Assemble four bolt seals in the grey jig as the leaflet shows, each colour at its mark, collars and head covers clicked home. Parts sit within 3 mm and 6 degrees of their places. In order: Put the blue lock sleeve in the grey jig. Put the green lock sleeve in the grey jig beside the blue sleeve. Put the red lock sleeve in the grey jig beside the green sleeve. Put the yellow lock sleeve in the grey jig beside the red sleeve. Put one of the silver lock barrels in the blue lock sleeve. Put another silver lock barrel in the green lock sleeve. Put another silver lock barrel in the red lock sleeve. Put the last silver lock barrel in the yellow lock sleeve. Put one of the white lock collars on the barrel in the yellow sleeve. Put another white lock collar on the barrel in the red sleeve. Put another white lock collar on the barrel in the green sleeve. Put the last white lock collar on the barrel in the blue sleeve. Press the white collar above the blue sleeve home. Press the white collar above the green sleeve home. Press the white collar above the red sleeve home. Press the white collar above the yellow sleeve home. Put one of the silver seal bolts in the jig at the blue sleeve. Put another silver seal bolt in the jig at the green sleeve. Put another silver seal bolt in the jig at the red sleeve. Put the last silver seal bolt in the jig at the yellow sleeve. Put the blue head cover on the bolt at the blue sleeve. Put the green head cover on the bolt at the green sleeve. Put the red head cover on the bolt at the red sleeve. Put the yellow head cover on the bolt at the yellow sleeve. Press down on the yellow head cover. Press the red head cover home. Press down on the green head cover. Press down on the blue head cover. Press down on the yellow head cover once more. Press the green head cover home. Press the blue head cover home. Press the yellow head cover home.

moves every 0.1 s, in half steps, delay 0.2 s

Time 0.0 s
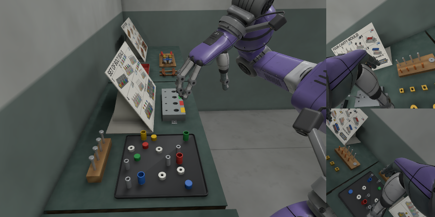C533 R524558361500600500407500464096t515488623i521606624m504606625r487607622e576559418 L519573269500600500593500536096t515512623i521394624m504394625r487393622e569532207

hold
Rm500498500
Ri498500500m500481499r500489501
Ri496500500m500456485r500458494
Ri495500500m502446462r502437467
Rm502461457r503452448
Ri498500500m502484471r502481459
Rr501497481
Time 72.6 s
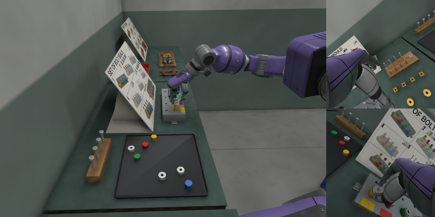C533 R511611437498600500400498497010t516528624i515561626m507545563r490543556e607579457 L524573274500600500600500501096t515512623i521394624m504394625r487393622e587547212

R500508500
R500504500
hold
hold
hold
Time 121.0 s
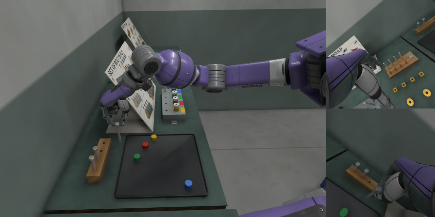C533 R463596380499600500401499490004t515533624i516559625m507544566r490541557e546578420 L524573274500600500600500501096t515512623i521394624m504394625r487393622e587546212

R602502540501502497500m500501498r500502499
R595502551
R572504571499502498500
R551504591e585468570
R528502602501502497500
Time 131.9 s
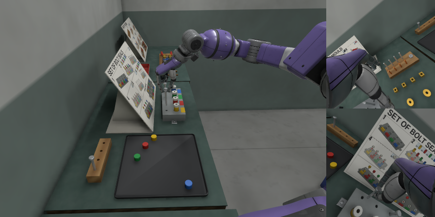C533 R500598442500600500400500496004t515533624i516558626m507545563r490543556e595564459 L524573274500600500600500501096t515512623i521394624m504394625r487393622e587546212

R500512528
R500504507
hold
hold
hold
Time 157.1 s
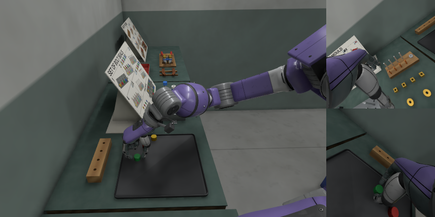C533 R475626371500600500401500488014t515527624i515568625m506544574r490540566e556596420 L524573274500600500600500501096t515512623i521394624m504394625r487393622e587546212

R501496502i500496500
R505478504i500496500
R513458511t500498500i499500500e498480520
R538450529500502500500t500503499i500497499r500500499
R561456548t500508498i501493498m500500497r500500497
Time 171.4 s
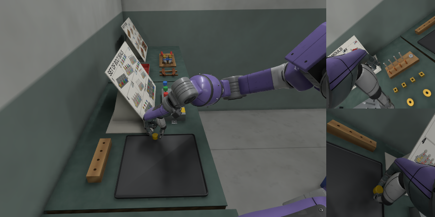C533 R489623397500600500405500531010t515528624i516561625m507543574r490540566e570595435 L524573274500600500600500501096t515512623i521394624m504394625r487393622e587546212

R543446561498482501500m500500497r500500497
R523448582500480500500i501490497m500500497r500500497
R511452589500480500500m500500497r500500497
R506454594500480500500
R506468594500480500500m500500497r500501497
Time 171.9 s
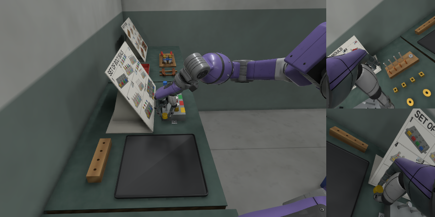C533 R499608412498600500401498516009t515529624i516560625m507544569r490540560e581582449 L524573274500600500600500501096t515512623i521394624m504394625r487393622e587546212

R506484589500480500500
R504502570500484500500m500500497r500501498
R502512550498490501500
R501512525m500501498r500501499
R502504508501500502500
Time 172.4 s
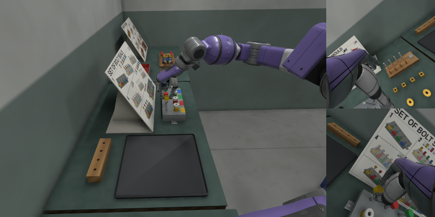C533 R500603434498600500400498498009t515529624i516560625m507544564r490542557e595566458 L524573274500600500600500501096t515512623i521394624m504394625r487393622e587546212

hold
hold
hold
hold
R497504499
R496510498501500502500
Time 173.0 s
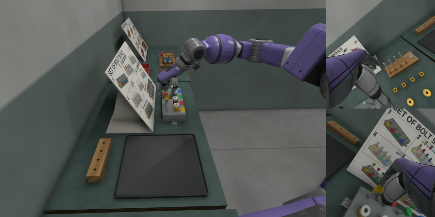C533 R500604436497600500400497498009t515529624i516560625m507545563r490542556e597563459 L524573274500600500600500501096t515512623i521394624m504394625r487393622e587546212

R499514498
R500514500
R500514500
R500516500
hold
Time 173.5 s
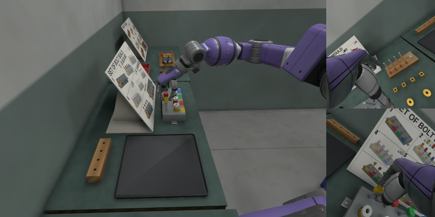C533 R500607436496600500400496498009t515529624i516560625m507545563r490542556e597564459 L524573274500600500600500501096t515512623i521394624m504394625r487393622e587546212

hold
R500500500
hold
Rt500508498i501492498
Rt500503499i500497499
R500502500t500499500i500501500
Rt500499500i500501500
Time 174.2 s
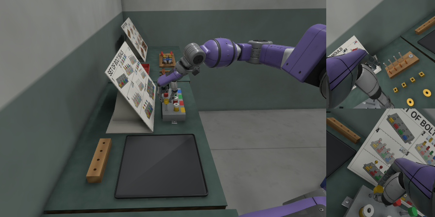C533 R500609436496600500400496498009t515529624i516561625m507545563r490542556e597565459 L524573274500600500600500501096t515512623i521394624m504394625r487393622e587546212

Rt500498500i500502500
R500500500t500497500i500502500
R500494500t500497500i500503500
R500476500i500505500m500500502r500499503
R504462500t500500501m500500504r500499505
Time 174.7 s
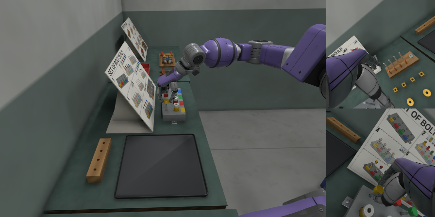C533 R500609436497600500400497498013t515526624i515563625m507545563r490542556e597565459 L524573274500600500600500501096t515512623i521394624m504394625r487393622e587546212

R522474501500500496500m499500506r500499505
R538494501499498494500t500501500m499500506r500499506
R528508500500498496500r500499505
R511514498
R500518500m500500502
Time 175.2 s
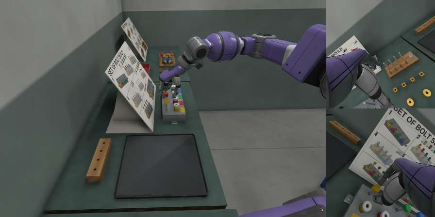C533 R504604436499600500400499497017t515525625i515569625m506544569r490541562e601556460 L524573274500600500600500501096t515512623i521394624m504394625r487393622e587546212

R501518502m500500502
R504524502i499501500m500500502
R504530502i499502501
Ri499503501m500499501
R505524504i499505502m500499501
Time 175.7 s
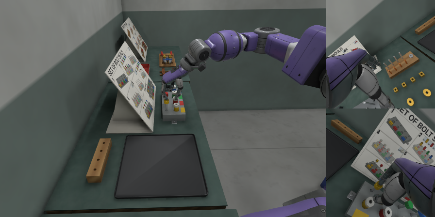C533 R505606436498600500400498497015t515525624i516566624m506544573r490540566e602553461 L524573274500600500600500501096t515512623i521394624m504394625r487393622e587546212

R505504504
R502484508i499506502
R499480531i499504501
R497486555i499500500
R499500566i500498499
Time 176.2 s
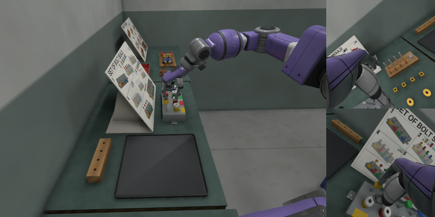C533 R506604437499600500400499497017t515525624i515570626m506543574r490540566e602553461 L524573274500600500600500501096t515512623i521394624m504394625r487393622e587546212

R498506564
R498512540
R501516513
R502518499
R502518499
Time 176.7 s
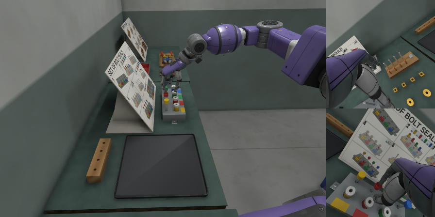C533 R505604451500600500400500497016t515525624i515569625m506543574r490540566e603548461 L524573274500600500600500501096t515512623i521394624m504394625r487393622e587546212

R503524501
R504530502i500501501
R505528501
R507524500i500503501
R505504501
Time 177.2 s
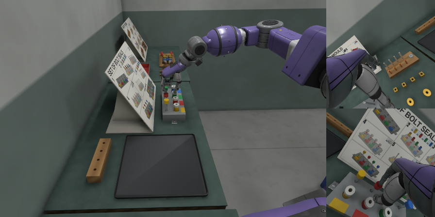C533 R505606451497600500400497497015t515525624i515567624m506543574r490540566e603547461 L524573274500600500600500501096t515512623i521394624m504394625r487393622e587546212

R503484505i499504501
R498480529i499503501
R499486554i499500500
R499498566499500498500i500499500
R499506566i500498500
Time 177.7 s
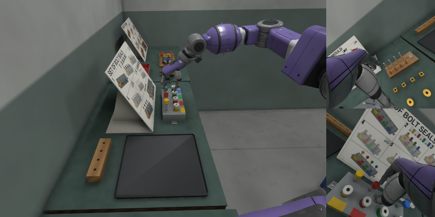C533 R505603454499600500400499497017t515525624i515570626m506543574r490540566e603547461 L524573274500600500600500501096t515512623i521394624m504394625r487393622e587546212

R498514540
R498516513
R501516502
R503520501
R504526500
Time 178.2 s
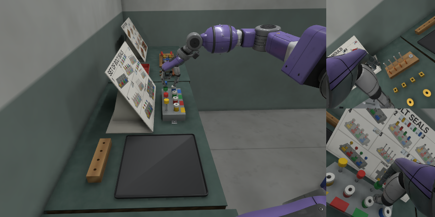C533 R505605466500600500400500497016t515525624i515569626m506543574r490540566e602551461 L524573274500600500600500501096t515512623i521394624m504394625r487393622e587546212

R505530501
R505530501i500501500
R505526501i500502500
R505506501
R505484504
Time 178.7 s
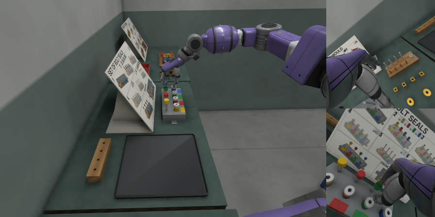C533 R504606466497600500400497497015t515525624i515567625m506543574r490540566e603550461 L524573274500600500600500501096t515512623i521394624m504394625r487393622e587546212

R500480528i499502501
R497484555i500500501
R499500566i500499500
R497508562
R499514538
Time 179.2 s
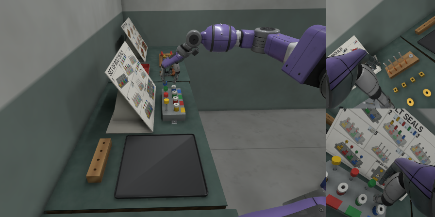C533 R505602473500600500400500497017t515525624i515570626m506543574r490540566e601555461 L524573274500600500600500501096t515512623i521394624m504394625r487393622e587546212

R500516512
R501518502
R503520501
R503526501
R503528501
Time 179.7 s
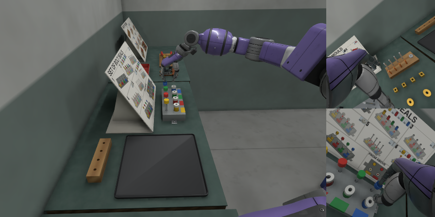C533 R504605481499600500400499497016t515525624i515568625m506543574r490540566e598562460 L524573274500600500600500501096t515512623i521394624m504394625r487393622e587546212

R504530502i499502501
R504526502
R503504501i499504502
R503480501
R507460500i499503501
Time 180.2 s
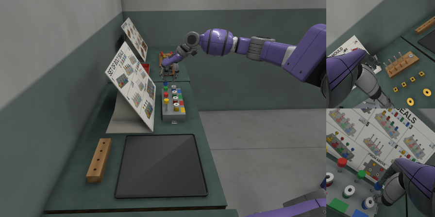C533 R504606481497600500400497497015t515525624i516566624m506543574r490540566e598562460 L524573274500600500600500501096t515512623i521394624m504394625r487393622e587546212

R513446499i500499500
R514450496i500498499
R511464498
R505482501
hold
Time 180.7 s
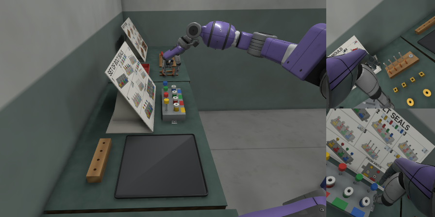C533 R507595481500600500400500497016t515525624i515570626m506543574r490540566e599557460 L524573274500600500600500501096t515512623i521394624m504394625r487393622e587546212

hold
hold
R499496475
R498492445
R497500420e523442500
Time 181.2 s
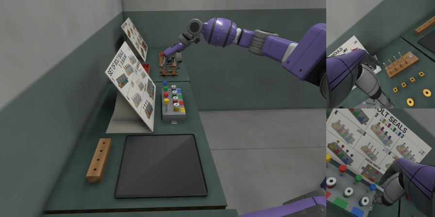C533 R507593481500600500400500497016t515525624i515569625m506543574r490540566e600556460 L524573274500600500600500501096t515512623i521394624m504394625r487393622e587546212

R497514404e518458499
R498522394
R498526394
R496528395
R496528403
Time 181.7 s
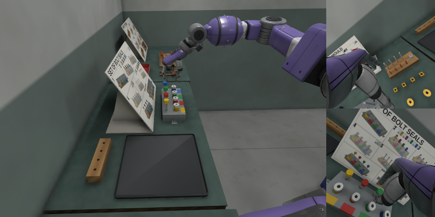C533 R507596456500600501400500497016t515525624i515569625m506543574r490540566e605544460 L524573274500600500600500501096t515512623i521394624m504394625r487393622e587546212

R497528428
R498530453
R498526478
R500522493
R501520502
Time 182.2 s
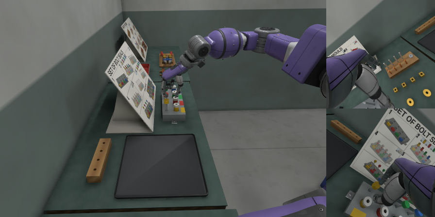C533 R506603436500600500400500497016t515525624i515569625m506543574r490540566e602553461 L524573274500600500600500501096t515512623i521394624m504394625r487393622e587546212

R501520502
R504528502
R505532504i500502501
R508532505
R506528503i499504502
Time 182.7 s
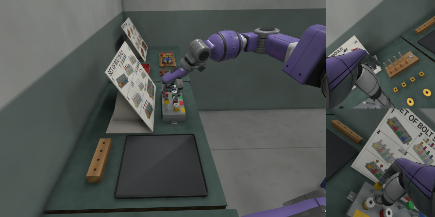C533 R505606436497600500400497497015t515525624i515566624m506543574r490540566e602554461 L524573274500600500600500501096t515512623i521394624m504394625r487393622e587546212

R505506504i499505502
R504482507500502493500i499505502
R500472523i499504501
R498470543i499500500
R501482569i500498499
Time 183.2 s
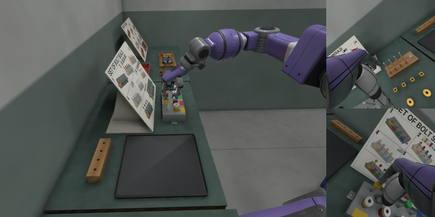C533 R506603437499600500400499497017t515525624i515571626m506543574r490540566e602553461 L524573274500600500600500501096t515512623i521394624m504394625r487393622e587546212

R499494589
R497502594
R496506588
R498512568
R499520542
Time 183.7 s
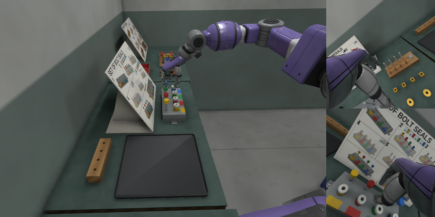C533 R505601458500600500400500497016t515525624i515569625m506543574r490540566e604546461 L524573274500600500600500501096t515512623i521394624m504394625r487393622e587546212

R501522521
R500520504
R501520502
R501520502
R503528501
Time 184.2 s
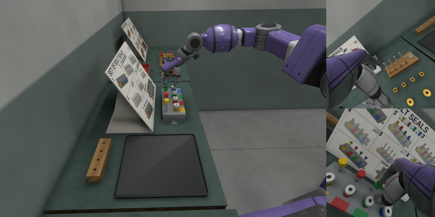C533 R505605466499600500400499497016t515525624i515569625m506543574r490540566e603550461 L524573274500600500600500501096t515512623i521394624m504394625r487393622e587546212

R505534501i500501501
hold
R507528500
R505506501i499503501
R503484505i499504502
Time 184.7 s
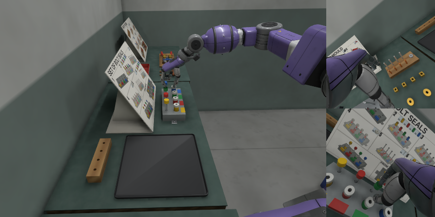C533 R504606466497600500400497498015t515525624i516567624m506543574r490540566e603549461 L524573274500600500600500501096t515512623i521394624m504394625r487393622e587546212

R498478529
R497484555i500499500
R499498566
R498508564i500498499
R499514538
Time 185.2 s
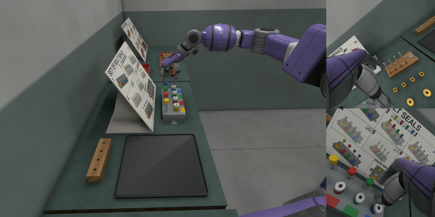C533 R505602474500600500400500497017t515525624i515570626m506543574r490540566e601554461 L524573274500600500600500501096t515512623i521394624m504394625r487393622e587546212

R499516510
R500518500
R503522501
R505528501
R503534501
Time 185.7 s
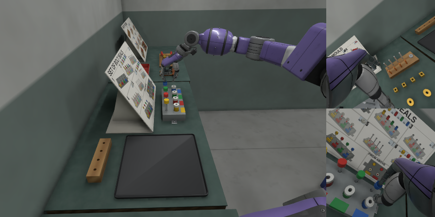C533 R504605481499600500400499497015t515525624i515568625m506543574r490540566e598561460 L524573274500600500600500501096t515512623i521394624m504394625r487393622e587546212

Ri500502501
R505528501i500504501
R504506500i499505502
R503480498
R506456499
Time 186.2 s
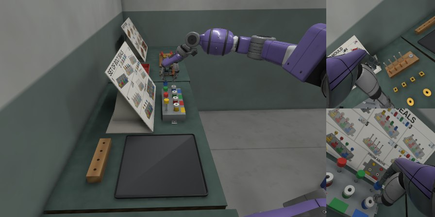C533 R504606481497600500400497498015t515525624i516567624m506543574r490540566e599561460 L524573274500600500600500501096t515512623i521394624m504394625r487393622e587546212

R513444499i500499500
R515450498i500498499
R511464498
R504480500
hold
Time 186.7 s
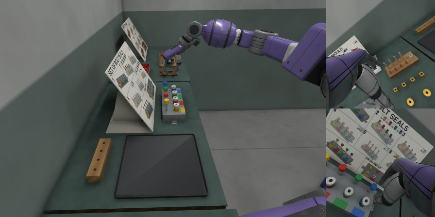C533 R507595481500600500400500498016t515525624i515569625m506543574r490540566e600556460 L524573274500600500600500501096t515512623i521394624m504394625r487393622e587546212

hold
hold
R499496475
R499492447
R497502420e521448499
R496516403
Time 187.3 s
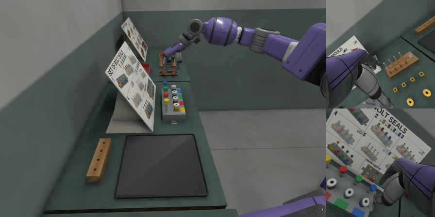C533 R507593479500600500400500497016t515525624i515569625m506543574r490540566e601552461 L524573274500600500600500501096t515512623i521394624m504394625r487393622e587546212

R497522397
R498524394
R498526399
R496530403
R497530428
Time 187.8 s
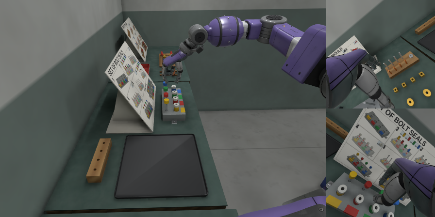C533 R507596453500600501400500498016t515525624i515569625m506543574r490540566e605543460 L524573274500600500600500501096t515512623i521394624m504394625r487393622e587546212

R498530453
R498526478
R501520495
R503522501
R501524502
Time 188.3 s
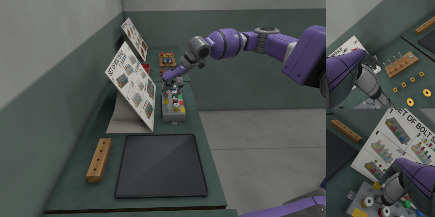C533 R506604436500600500400500498016t515525624i515569625m506543574r490540566e601554461 L524573274500600500600500501096t515512623i521394624m504394625r487393622e587546212

R503532501
R505536504i500502501
R508538505
R508532505i499505502
R506508503i499506503
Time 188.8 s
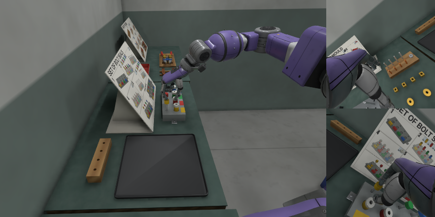C533 R505606436496600500400496497014t515525624i516565624m506543574r490540566e602553461 L524573274500600500600500501096t515512623i521394624m504394625r487393622e587546212

R506480510i499506503
R508464542i499504502
R514458575i500499500
R519456591i500497499
R517454599
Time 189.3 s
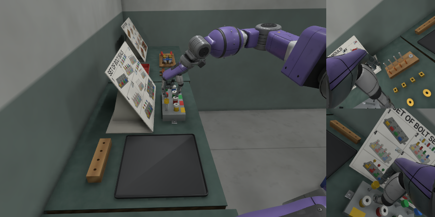C533 R506602440500600500400500498017t515525624i515572627m506543574r490540566e603547461 L524573274500600500600500501096t515512623i521394624m504394625r487393622e587546212

R515458596
R515460593
R515468577
R512476560
R506488534
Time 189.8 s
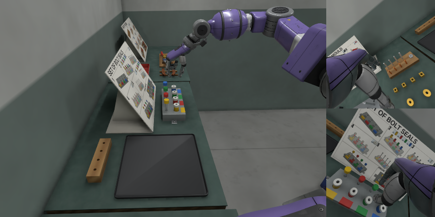C533 R511590465500600500400500497016t515525624i515569626m506543574r490540566e609536459 L524573274500600500600500501096t515512623i521394624m504394625r487393622e587546212

hold
hold
R500500500
R501500497
R497500479
